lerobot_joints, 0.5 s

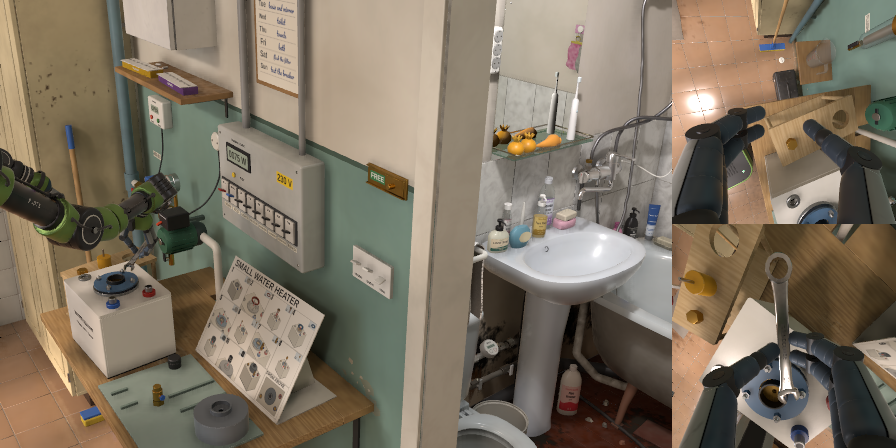R joints -22 43 48 48 -90 75, 650 117 272, 10 21 -97, 54 -83 -12, 9, tips 0 -13 144, 12 13 146, -12 12 146. L joints 33 6 111 37 -75 121, 550 440 321, 31 14 -94, 87 -44 22, 42, tips 0 30 146, 12 -28 146, -12 -29 147. Torso joints 841. Base. Camera -408 -1610 1207, 68 62 -40, 67 -74 1
{"right_j1.pos": -21.6, "right_j2.pos": 42.9, "right_j3.pos": 48.2, "right_j4.pos": 48.3, "right_j5.pos": -90.3, "right_j6.pos": 75.5, "right_grip.pos": 7, "right_thumb_x.pos": 0.0, "right_thumb_y.pos": -12.9, "right_thumb_z.pos": 143.9, "right_index_x.pos": 11.5, "right_index_y.pos": 13.1, "right_index_z.pos": 145.7, "right_middle_x.pos": -11.5, "right_middle_y.pos": 12.3, "right_middle_z.pos": 145.9, "left_j1.pos": 32.9, "left_j2.pos": 6.0, "left_j3.pos": 111.1, "left_j4.pos": 36.8, "left_j5.pos": -75.4, "left_j6.pos": 120.6, "left_grip.pos": 33, "left_thumb_x.pos": 0.0, "left_thumb_y.pos": 30.0, "left_thumb_z.pos": 145.6, "left_index_x.pos": 11.5, "left_index_y.pos": -28.5, "left_index_z.pos": 146.4, "left_middle_x.pos": -11.5, "left_middle_y.pos": -28.9, "left_middle_z.pos": 146.6, "t1.pos": 841.3, "forward.pos": 0.0, "left.pos": 0.0, "turn_left.pos": 0.0}

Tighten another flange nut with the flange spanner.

{"right_j1.pos": -21.2, "right_j2.pos": 46.2, "right_j3.pos": 39.3, "right_j4.pos": 49.2, "right_j5.pos": -91.5, "right_j6.pos": 66.3, "right_grip.pos": 0, "right_thumb_x.pos": 0.0, "right_thumb_y.pos": -2.2, "right_thumb_z.pos": 139.6, "right_index_x.pos": 11.5, "right_index_y.pos": 6.3, "right_index_z.pos": 143.2, "right_middle_x.pos": -11.5, "right_middle_y.pos": 3.6, "right_middle_z.pos": 142.5, "left_j1.pos": 32.9, "left_j2.pos": 6.0, "left_j3.pos": 111.1, "left_j4.pos": 36.8, "left_j5.pos": -75.4, "left_j6.pos": 120.6, "left_grip.pos": 33, "left_thumb_x.pos": 0.0, "left_thumb_y.pos": 29.9, "left_thumb_z.pos": 145.0, "left_index_x.pos": 11.5, "left_index_y.pos": -28.7, "left_index_z.pos": 146.4, "left_middle_x.pos": -11.5, "left_middle_y.pos": -29.0, "left_middle_z.pos": 146.7, "t1.pos": 841.3, "forward.pos": 0.0, "left.pos": -0.1, "turn_left.pos": 0.0}
